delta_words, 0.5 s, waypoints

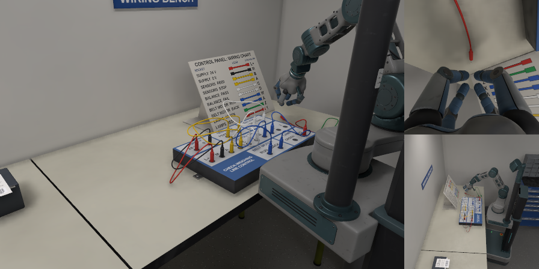R 358 404 1282, -6 83 56, -77 -40 50, 23, tips 0 -21 157, 20 0 157, 0 21 158, -20 0 157. Base. Camera 1317, 0 41 91, 100 0 0

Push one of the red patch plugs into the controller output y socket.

R right 2 down 50 tipaway 13 ccw 1 tipleft 2 open 1t500499500i501500500m500500500r500500500 B500500500
